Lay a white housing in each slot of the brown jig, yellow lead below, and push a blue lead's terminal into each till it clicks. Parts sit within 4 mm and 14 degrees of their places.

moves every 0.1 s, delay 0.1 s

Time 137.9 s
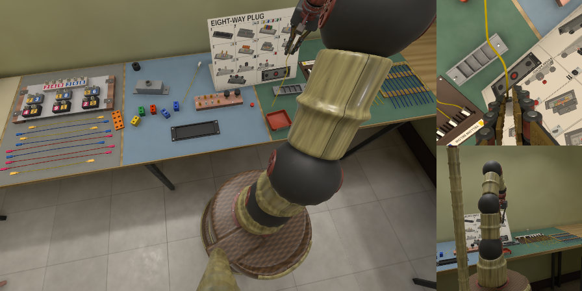C565 R578636416500598520410492542009e547537307

R552500509502481500500
R552500508502481500500
R553501508502481500500
R552501508502480500500
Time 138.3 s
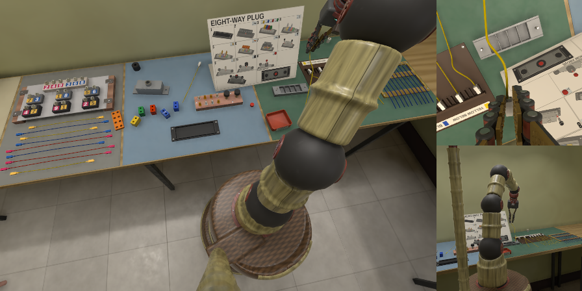C565 R599637420493598521402489515009e558543315

R552503509502480501500
R549508509502481501500
R537522510502486500500
R522536510502491500500
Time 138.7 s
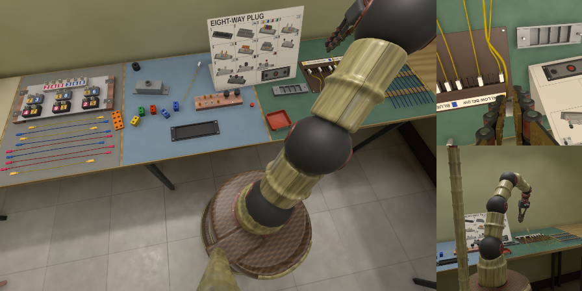C565 R621639424485597520402487487009e573553325

R507547510
R498550509501500499500
R494549509501502499500
R495545507500502499500
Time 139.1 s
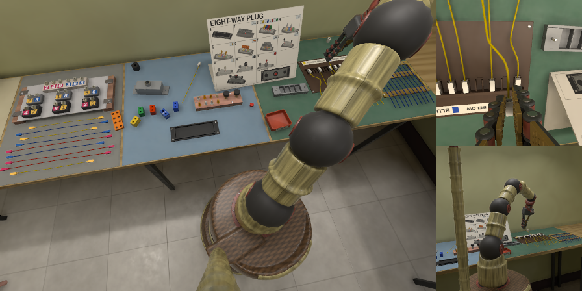C565 R626657428483596520403487478009e579562332

R496534505500502499500
R497522503
R498509501
hold
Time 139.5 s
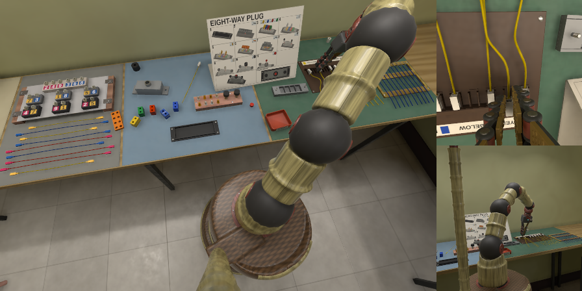C565 R625672431484597520403488481009e580568336

hold
hold
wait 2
R499497498
R498497498
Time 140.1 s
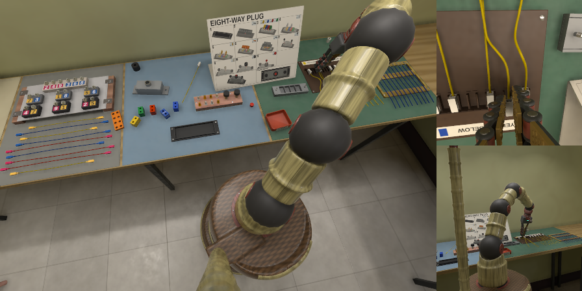C565 R625674431484597520403488481009e580568336

hold
hold
R500498499
R500499499
R500503500
